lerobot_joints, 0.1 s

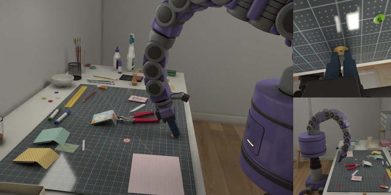R joints 23 24 3 22 -20 15 -11, 371 -223 24, -44 -1 -90, 2 -100 0, 10. Torso joints 149. Base. Camera 436 741 524, 6 -93 -35, -99 -9 7
{"j1.pos": 22.5, "j2.pos": 23.9, "j3.pos": 2.9, "j4.pos": 22.2, "j5.pos": -20.3, "j6.pos": 14.8, "j7.pos": -11.3, "grip.pos": 10, "t1.pos": 148.5, "forward.pos": 0.0, "left.pos": 0.0, "turn_left.pos": 0.0}

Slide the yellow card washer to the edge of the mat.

{"j1.pos": 22.9, "j2.pos": 24.0, "j3.pos": 2.8, "j4.pos": 22.4, "j5.pos": -20.5, "j6.pos": 14.6, "j7.pos": -11.0, "grip.pos": 10, "t1.pos": 148.3, "forward.pos": 0.0, "left.pos": 0.0, "turn_left.pos": 0.0}
